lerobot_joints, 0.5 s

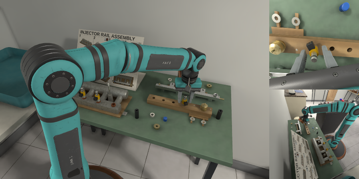R joints 4 2 109 0 70 -52, 653 -41 59, 0 0 -100, -74 68 0, 41. Camera 50 -420 671, 48 62 -62, 78 -63 -3
{"j1.pos": 4.0, "j2.pos": 1.6, "j3.pos": 108.7, "j4.pos": 0.2, "j5.pos": 69.7, "j6.pos": -51.6, "grip.pos": 37}

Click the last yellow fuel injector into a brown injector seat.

{"j1.pos": 4.0, "j2.pos": 1.6, "j3.pos": 108.4, "j4.pos": 0.2, "j5.pos": 70.1, "j6.pos": -51.1, "grip.pos": 0}
